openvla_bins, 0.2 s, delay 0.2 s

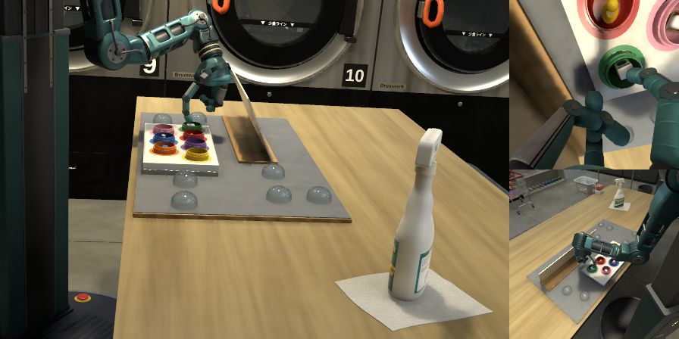R -116 -136 1965, -9 95 31, -75 -27 61, 52, tips 0 31 99, 48 28 153, 14 -8 118. Base. Camera 560, 8 -95 -31

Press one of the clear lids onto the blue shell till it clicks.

128 128 128 128 128 128 95 128 127 127 128 128 128 128 128 128 128 128 128
